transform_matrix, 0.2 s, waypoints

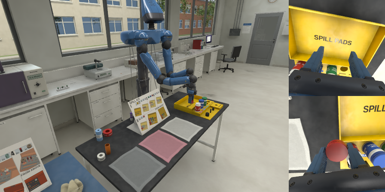R 587 -83 148, 0 0 -100, -12 99 0, 51. L 470 121 162, 8 0 -100, 2 100 0, 63. Base. Camera 1219 -1458 832, -62 68 -39, 75 66 -3
right matrix: -0.992 -0.124 -0.003 0.587 -0.123 0.992 -0.004 -0.083 0.004 -0.004 -1.000 0.148; gripper: 0.051
left matrix: -0.996 0.021 0.083 0.470 0.021 1.000 -0.002 0.121 -0.083 -0.001 -0.997 0.162; gripper: 0.063
base: 0.000 0.000 0.000

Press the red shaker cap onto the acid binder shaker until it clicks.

right matrix: -0.992 -0.123 -0.001 0.604 -0.123 0.992 0.004 -0.066 0.000 0.004 -1.000 0.150; gripper: 0.041
left matrix: -0.995 0.013 0.096 0.431 0.012 1.000 -0.006 0.134 -0.096 -0.004 -0.995 0.162
